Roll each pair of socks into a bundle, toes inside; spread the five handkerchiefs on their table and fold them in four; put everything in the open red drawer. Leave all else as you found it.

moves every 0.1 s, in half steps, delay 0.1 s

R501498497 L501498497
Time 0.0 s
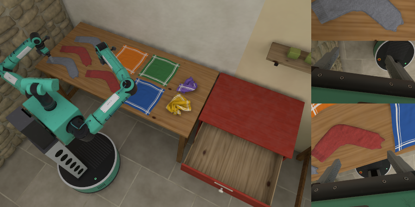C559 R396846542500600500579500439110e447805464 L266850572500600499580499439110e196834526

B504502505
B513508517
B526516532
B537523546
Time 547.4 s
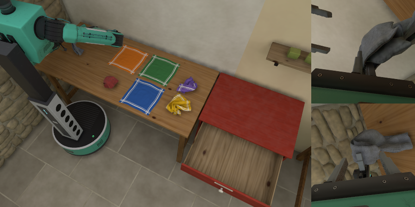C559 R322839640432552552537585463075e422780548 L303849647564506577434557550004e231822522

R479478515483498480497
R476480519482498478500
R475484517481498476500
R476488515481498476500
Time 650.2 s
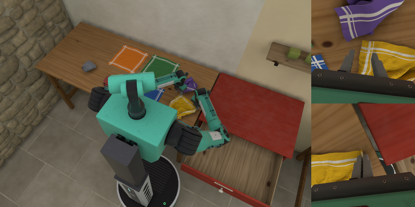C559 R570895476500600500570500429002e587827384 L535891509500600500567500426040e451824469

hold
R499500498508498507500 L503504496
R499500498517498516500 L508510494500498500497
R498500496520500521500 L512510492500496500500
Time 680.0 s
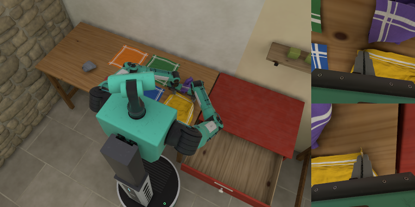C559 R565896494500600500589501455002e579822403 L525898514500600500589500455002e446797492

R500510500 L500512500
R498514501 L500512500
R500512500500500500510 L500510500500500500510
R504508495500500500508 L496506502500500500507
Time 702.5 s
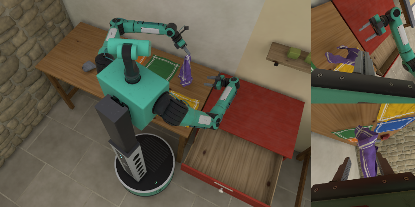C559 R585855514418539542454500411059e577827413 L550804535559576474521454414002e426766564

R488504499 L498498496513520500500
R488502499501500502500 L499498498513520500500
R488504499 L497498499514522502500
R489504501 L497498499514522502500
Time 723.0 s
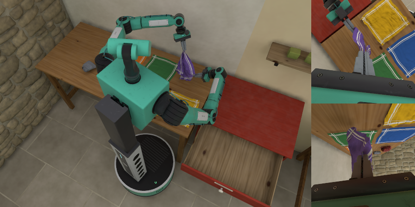C559 R566856528425556536461507408002e572828421 L543806546522591464405511471002e438763563

R529478503499510485500 L493506517492478493500
R527478504499510485500 L494508514492478493500e477508503
R525476505498510483500e522484500 L495506516492478493500
R524474508500510482500 L497506515494478492500
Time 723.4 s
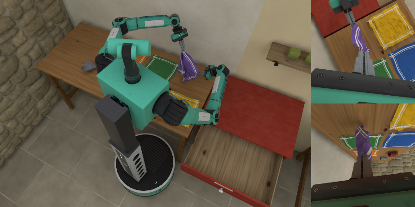C559 R574851529437565542454512412002e576827419 L541808551534587464413514453002e430765564

R522474509501508484500 L497508515495478491500
R520476508499506485500 L497508515498478492500
R522474507499506485500 L499508516500478491500
R522476507499508485500 L499508516499478489500
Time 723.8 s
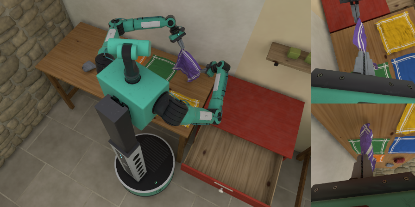C559 R578847531447572544452517414002e580823418 L541810554543584467421517441002e424768564

R522474509500508482500 L499510516499478489500
R522472509500506482500 L500510518499478489500
R522472509499506485500 L499512516499478489500
R521474510499506485500 L499512516499476489500
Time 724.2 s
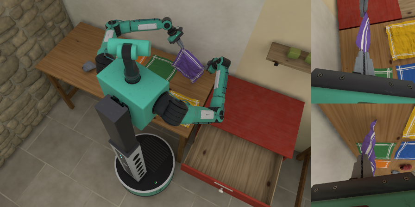C559 R584840534460579547449524417002e583820419 L541813559556579476436523427002e418770564

R522470511501506484500 L500512518500476491500
R521470510500508482500 L502514517498478492500
R521468510498508483500 L501514515499478489500
R520470512499506485500 L501514515499478489500
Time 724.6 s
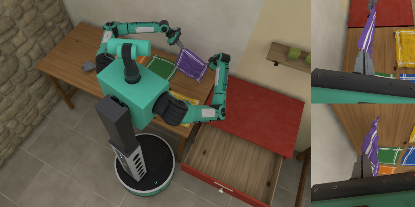C559 R589834537473583548448529420002e585816422 L541816563565575485451526417002e413773563

R518468513501506484500 L502514517499478489500e492508497
R518468513501508484500 L504514516499476489500
R518468513499508485500 L504514516500476491500
R516468514498506483500 L504516516500478491500
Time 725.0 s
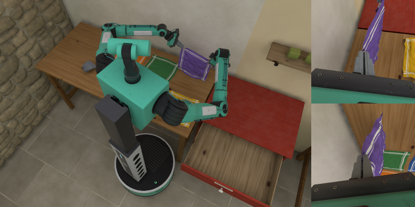C559 R593828540486586549448535422002e587812425 L542820567572569497468529410002e409775562

R516466514500506482500 L504516516499478489500
R514468513499506485500 L505516513499478489500
R508480507500504491500 L504510507
R503492501
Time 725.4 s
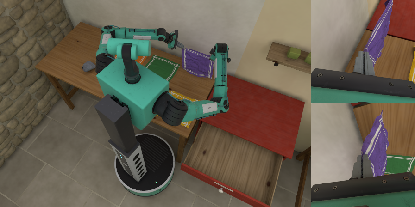C559 R596821544498588548449540424002e589807429 L542824571576564508484530406002e408779561

L501496497500498500500
hold
L498498496
hold
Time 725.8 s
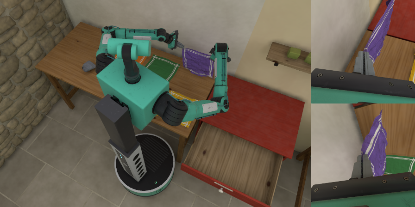C559 R596821544498587548449541424002e589807430 L543824571577564508486530406002e408780561

hold
R500498496
L501498497
hold
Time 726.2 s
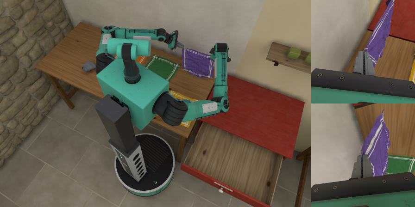C559 R596821544498587548449541424002e589807430 L543824571577564508485529406002e408780561

hold
hold
hold
hold
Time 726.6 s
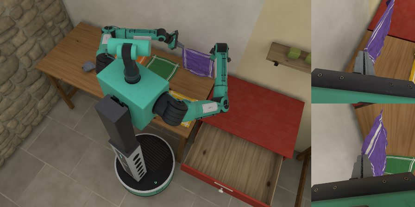C559 R596821544498587548449541424002e589807430 L543824571577564508485530406002e408780561

hold
hold
hold
hold
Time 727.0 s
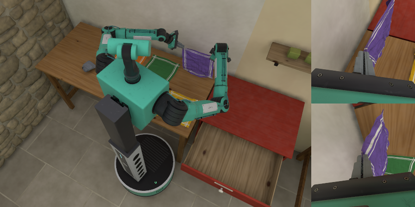C559 R596821544498587548449541424002e589807430 L543824571577564508485530406002e408780561

hold
hold
hold
hold
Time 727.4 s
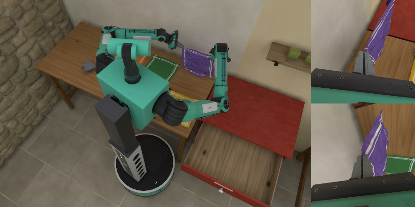C559 R596821544498587548449541424002e589807430 L543824571577564508485530406002e408780561

hold
hold
R503498501 L503498501
R515498526504500498500 L515498526503498501500
R529498553505502497500 L529498553505496502500
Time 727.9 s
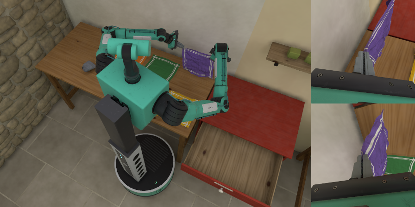C559 R597821544498587548449541424002e589807430 L543824572577564508485529406002e408780561

R532500562505502497500e490468550 L532502562507494501500
R530502559507502496500 L530504559507494501500
R527502549507502496500 L528500551507494501500e544496502
R524502542507502496500 L523500545509494500500e539494502
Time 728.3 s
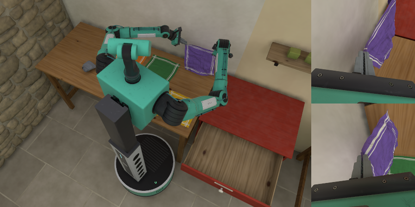C559 R603822557501585552449545427002e587801439 L549825584575564513488533406002e416780561

R521504536509502495500 L519504537509494500500
R519504533509502495500 L517506534507494501500
R516506528506502495500 L516504528507494501500
R513508520507502496500 L512506523507494501500
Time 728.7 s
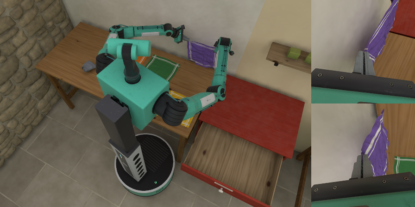C559 R608823566504582557449550430002e584798445 L554826594575564520491538408002e423779562

R509508513507502496500 L507508514507494501500
R505508506507502496500 L504510507507494501500
R500512500 L500512500505496502500
R496520493502502499500 L497518495504498503500
